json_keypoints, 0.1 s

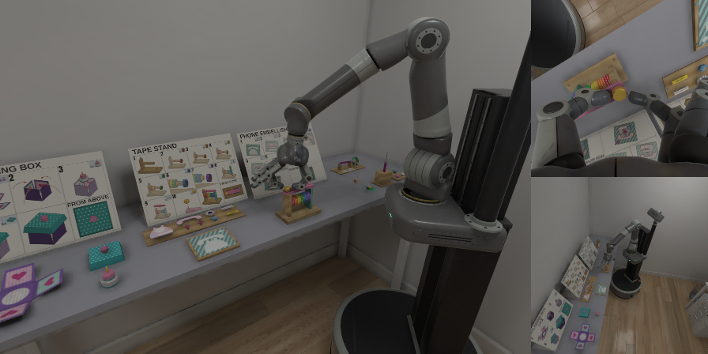R 521 24 130, 13 3 -99, 96 26 13, 28, tips 0 -27 157, 30 125 157, 0 24 160, -30 124 157. Base. Camera 370 975 583, 22 -89 -39, -97 -23 -1
{"arm": {"points": [505.5, 19.8, 248.8, 497.7, 17.4, 126.7, 543.4, 29.7, 132.9], "thumb": [0.0, -26.7, 157.4], "index": [30.3, 124.8, 156.9], "middle": [0.0, 24.3, 160.4], "ring": [-30.3, 124.2, 157.4]}, "base": [0.0, 0.0, 0.000]}

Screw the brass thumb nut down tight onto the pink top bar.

{"arm": {"points": [507.5, 15.4, 248.7, 501.0, 10.5, 126.6, 539.8, 37.6, 132.8], "thumb": [0.0, -26.6, 157.4], "index": [30.3, 123.9, 156.9], "middle": [0.0, 23.7, 160.3], "ring": [-30.3, 124.4, 157.1]}}
